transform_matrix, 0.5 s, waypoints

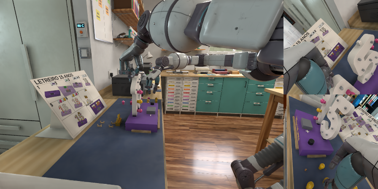R 731 -262 104, 7 7 -100, 62 77 10, 16, tips 21 32 153, 23 84 154, 8 54 93. L 818 71 248, 1 0 -100, -91 42 -1, 0, tips 30 -54 100, 26 -60 154, 8 -55 93. Base. Camera 683 716 354, 12 -96 -27, -99 -13 0
right matrix: -0.778 0.625 0.066 0.731 0.628 0.774 0.073 -0.262 -0.005 0.098 -0.995 0.104; gripper: 0.016; thumb: 0.021 0.032 0.153; index: 0.023 0.084 0.154; middle: 0.008 0.054 0.093
left matrix: -0.421 -0.907 0.009 0.818 -0.907 0.421 -0.001 0.071 -0.003 -0.009 -1.000 0.248; gripper: 0.000; thumb: 0.030 -0.054 0.100; index: 0.026 -0.060 0.154; middle: 0.008 -0.055 0.093
base: 0.000 0.000 0.000

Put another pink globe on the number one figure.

right matrix: -0.693 0.708 -0.132 0.761 0.693 0.706 0.146 -0.319 0.197 0.010 -0.980 0.050; thumb: 0.022 0.033 0.153; middle: 0.009 0.054 0.092
left matrix: -0.421 -0.907 0.009 0.819 -0.907 0.421 -0.001 0.071 -0.003 -0.008 -1.000 0.248; thumb: 0.030 -0.055 0.100; index: 0.025 -0.059 0.154
